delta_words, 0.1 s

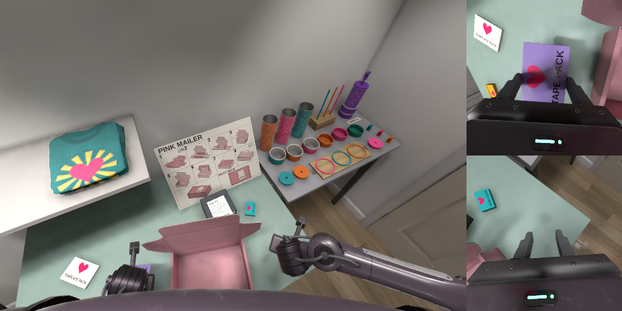R 186 710 181, 21 91 36, 92 -6 -39, 42. L -304 720 61, -34 94 5, 94 33 9, 83. Base. Camera 835, 0 78 62, 100 0 0

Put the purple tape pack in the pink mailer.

R away 1 tipaway 0 L right 42 up 5 away 4 tipaway 4 ccw 1 tipright 3 close 5 B500500500
